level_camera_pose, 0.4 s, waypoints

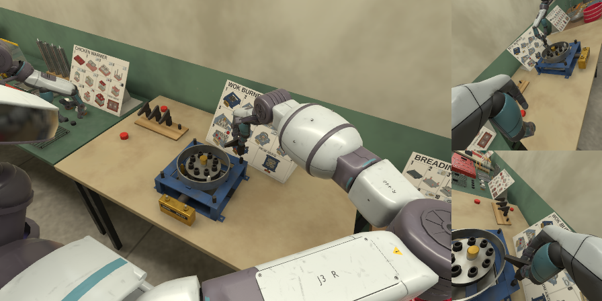R 90 572 690, -3 100 4, -31 -5 95, 5, tips 22 45 153, 33 71 154, 8 70 154. L -514 525 716, -1 100 1, -88 0 -47, 20, tips 22 -30 153, 23 -87 155, 9 -54 93. Base. Camera 768, 4 68 74, 100 -6 0
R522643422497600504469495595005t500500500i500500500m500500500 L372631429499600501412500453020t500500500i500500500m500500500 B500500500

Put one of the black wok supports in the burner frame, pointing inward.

R524645421497600503470496595000t501517494i498492497m500492496 L371632429499600501412500453020m500499499
